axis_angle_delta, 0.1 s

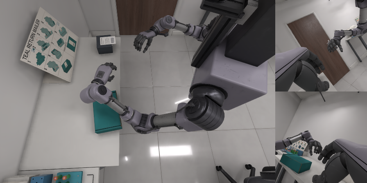R 403 -149 966, 8 77 -63, 46 53 71, 40, tips 15 19 125, 23 75 125, 5 74 125, -13 74 122, -34 75 109. L 492 84 974, -3 -58 -81, -12 81 -58, 30, tips 15 -25 125, 22 -69 125, 5 -69 125, -13 -70 121, -33 -70 109. Base. Camera 221 433 1667, 13 -39 -91, -93 -38 3

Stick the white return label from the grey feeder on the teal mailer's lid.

right position: 1.7 -1.2 -0.3; rotation: 0.69 -0.43 -0.58 1.7; thumb: 0.0 0.0 0.0; index: 0.0 0.0 0.0; ring: 0.0 0.0 0.0; little: 0.0 0.0 0.0
left position: 0.0 -0.1 0.0; gripper: 3.0; thumb: 0.0 -0.1 -0.1; index: 0.0 0.0 0.0; middle: 0.0 0.0 0.0; ring: 0.0 0.0 0.0; little: 0.0 0.0 0.0
base: 0.0 0.0 0.0
